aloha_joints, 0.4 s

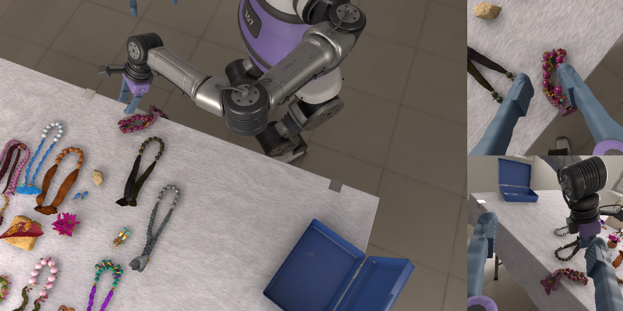R joints 28 23 -14 115 -78 71 -42, 435 -63 1017, 3 100 -7, 100 -3 0, 100. L joints 95 25 -102 92 -115 73 78, 606 117 879, 49 6 -87, 10 -100 -1, 30. Torso joints 152. Camera 532 736 1825, -14 -34 -93, -92 39 0
[1.664, 0.444, -1.778, 1.604, -2.002, 1.274, 1.360, 0.30, 0.484, 0.398, -0.244, 2.003, -1.362, 1.231, -0.728, 1.00, 0.152]

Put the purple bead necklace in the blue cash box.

[1.537, 0.373, -1.798, 1.470, -2.009, 1.159, 1.244, 0.30, 0.483, 0.398, -0.243, 2.003, -1.362, 1.231, -0.729, 1.00, 0.152]
